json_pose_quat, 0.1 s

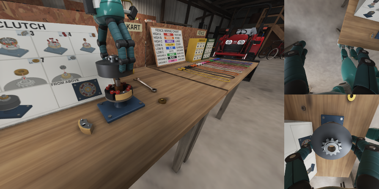R 421 -211 158, 0 -1 -100, -100 2 0, 92, tips 0 -55 146, 12 54 147, -12 54 147. L 445 355 426, 0 0 -100, 0 -100 0, 126, tips 0 75 145, 12 -74 147, -12 -74 147. Base. Head -46 30. Camera 171 -65 211, 60 -62 -50, -72 -70 0
{"right": {"position": [0.421, -0.211, 0.158], "rotation": [0.002, 0.698, -0.716, 0.004], "gripper": 0.092, "thumb": [0.000, -0.055, 0.146], "index": [0.012, 0.054, 0.147], "middle": [-0.012, 0.054, 0.147]}, "left": {"position": [0.445, 0.355, 0.426], "rotation": [0.002, 1.000, 0.000, 0.001], "gripper": 0.126, "thumb": [0.000, 0.075, 0.145], "index": [0.012, -0.074, 0.147], "middle": [-0.012, -0.074, 0.147]}, "base": [0.000, 0.000, 0.000], "head": [-0.801, 0.519]}

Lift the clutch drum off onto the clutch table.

{"right": {"position": [0.417, -0.188, 0.171], "rotation": [0.003, 0.699, -0.715, 0.004], "gripper": 0.077, "thumb": [0.000, -0.032, 0.146], "index": [0.012, 0.035, 0.147], "middle": [-0.012, 0.034, 0.147]}}
